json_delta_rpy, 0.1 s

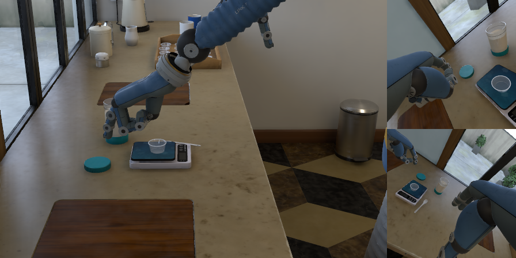R 616 -281 304, 0 0 -100, 100 0 0, 154, tips 26 -17 196, 37 167 199, 7 168 200, -22 168 194. L 916 104 130, 3 -1 -100, -97 22 -3, 0, tips 56 -124 151, 50 -176 193, 9 -64 103, -18 -60 95. Camera 804 1406 717, -2 -92 -39, -100 2 0

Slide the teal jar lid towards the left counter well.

{"left": {"position": {"x": 8.9, "y": -9.1, "z": -13.8}, "rotation": {"roll": 0.0, "pitch": -0.1, "yaw": -0.5}}}
